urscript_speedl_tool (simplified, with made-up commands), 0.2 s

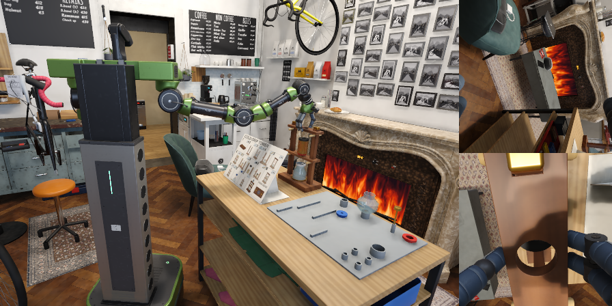R 439 314 1467, -1 100 0, -88 -1 -48, 50, tips 0 -33 145, 12 34 147, -12 34 146. L -677 474 1892, 75 40 52, 53 -84 -13, 126, tips 0 75 145, 12 -74 147, -12 -74 147. Base. Camera 657, 1 31 95, 100 -2 0

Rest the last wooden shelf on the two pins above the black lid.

right: speedl(in_tool([0.002, 0.003, 0.011, 0.00, 0.00, 0.00]), a=5)
right: rq_move(184)
right: set_thumb([0.000, 0.000, 0.000])
right: set_index([0.000, 0.000, 0.000])
right: set_middle([0.000, 0.000, 0.000])
left: speedl(in_tool([0.000, 0.000, 0.000, 0.00, 0.00, 0.00]), a=5)
left: rq_move(0)
left: set_thumb([0.000, 0.000, 0.000])
left: set_index([0.000, 0.000, 0.000])
left: set_middle([0.000, 0.000, 0.000])
set_base([0.000, 0.000, 0.00])
